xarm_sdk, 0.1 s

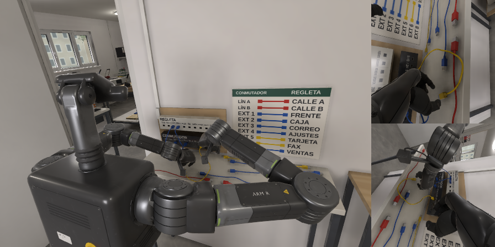R 460 -201 1025, 60 -22 -77, 34 94 0, 9, tips 15 30 124, 16 64 125, 6 43 74, -10 40 66, -22 39 60. L 500 -29 885, 35 42 -84, -77 64 0, 17, tips 15 -24 124, 15 -70 125, 7 -44 73, -10 -41 65, -22 -40 57. Base. Camera -258 -414 1456, 84 40 -36, 39 -92 -10
right.set_servo_cartesian([459.8, -200.5, 1025.3, 179.9, 39.9, 160.2])
right.set_gripper_position(81)
right.move_thumb(15.4, 29.6, 124.4)
right.move_index(15.6, 64.2, 125.1)
right.move_middle(5.9, 43.4, 74.1)
right.move_ring(-10.1, 40.1, 65.7)
right.move_little(-21.8, 38.6, 60.0)
left.set_servo_cartesian([500.3, -28.8, 885.4, 179.8, 33.0, -129.7])
left.set_gripper_position(154)
left.move_thumb(14.7, -24.4, 124.4)
left.move_index(15.2, -70.1, 125.3)
left.move_middle(6.5, -43.5, 73.3)
left.move_ring(-9.7, -40.5, 64.7)
left.move_little(-21.8, -39.6, 56.9)
base.move(0.0, 0.0, 0.0)

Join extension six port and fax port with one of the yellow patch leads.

right.set_servo_cartesian([460.0, -200.4, 1024.9, 179.9, 39.8, 160.2])
right.set_gripper_position(80)
right.move_thumb(15.9, 30.0, 124.5)
right.move_index(15.6, 63.3, 125.0)
right.move_middle(6.2, 43.1, 73.7)
right.move_ring(-10.2, 40.3, 65.5)
right.move_little(-21.5, 38.6, 60.0)
left.set_servo_cartesian([495.4, -29.3, 887.8, 180.0, 32.6, -143.9])
left.set_gripper_position(155)
left.move_thumb(14.5, -24.3, 124.5)
left.move_index(15.2, -69.4, 125.2)
left.move_middle(6.5, -43.7, 73.7)
left.move_ring(-9.7, -40.3, 65.4)
left.move_little(-21.9, -39.8, 58.2)
base.move(-0.1, 0.0, 0.0)
